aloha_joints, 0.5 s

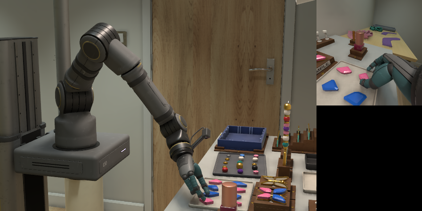R joints 47 43 41 120 63 -55 5, 510 -167 29, 58 -3 -81, -6 -100 0, 18, tips 12 18 104, 13 60 105, 5 37 62. Torso joints 539. Base. Camera 717 -1261 466, -28 94 -18, 96 29 0
[0.821, 0.751, 0.712, 2.095, 1.100, -0.968, 0.092, 0.22, 0.012, 0.018, 0.104, 0.013, 0.060, 0.105, 0.005, 0.037, 0.062, 0.539, 0.000, 0.000, 0.000]

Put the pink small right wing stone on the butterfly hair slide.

[0.799, 0.801, 0.687, 2.072, 1.056, -0.977, 0.117, 0.16, 0.013, 0.023, 0.104, 0.013, 0.055, 0.105, 0.005, 0.037, 0.063, 0.539, 0.000, 0.000, 0.000]
